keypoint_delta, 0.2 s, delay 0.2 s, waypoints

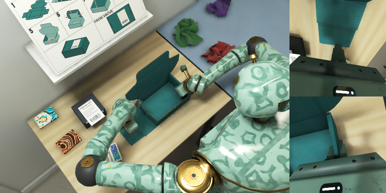R 132 1228 672, -34 85 40, 76 -1 65, 10. L -112 1184 439, -3 100 0, 60 2 -80, 0. Base. Camera 1253, -3 89 45, 100 3 0

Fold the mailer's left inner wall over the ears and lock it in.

R502509499500497508493497502 L453552482503500492500501501 B500500500
